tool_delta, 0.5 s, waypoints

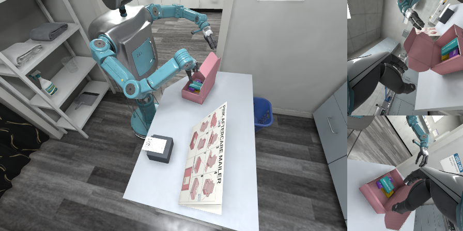R 66 615 723, 21 98 1, 28 -7 96, 74, tips 15 2 124, 21 92 125, 4 92 125. L 219 634 1028, 40 80 -45, -5 51 86, 46, tips 15 -16 124, 21 -77 125, 4 -78 125. Base. Camera 833, -6 81 59, 100 8 0

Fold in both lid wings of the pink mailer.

R476446470481465458501t500500500i500500500m500500500 L486450505522503563501t500500500i500500500m500500500
